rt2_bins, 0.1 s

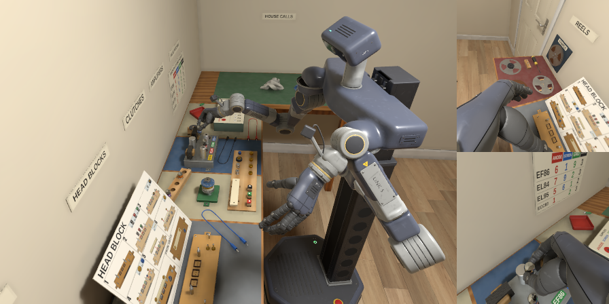R 544 -390 167, 60 22 -77, 35 -94 0, 5, tips 15 33 124, 17 61 125, 7 45 63, -10 42 56, -22 42 51. L 376 394 418, 67 -37 -65, -28 -93 24, 96, tips 15 12 123, 21 -106 124, 4 -106 125, -13 -107 122, -28 -104 102. Base. Camera 514 922 972, -7 -80 -59, -100 9 -1

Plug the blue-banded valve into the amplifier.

0 120 112 126 128 128 128 255 128 128 128 128 128 128 128 128 128 128 128 128 128 128 128 128 128 128 128 128 128 0 128 128 128 128 128 128 128 128 128 128 128 128 128 128 128 128 128 128
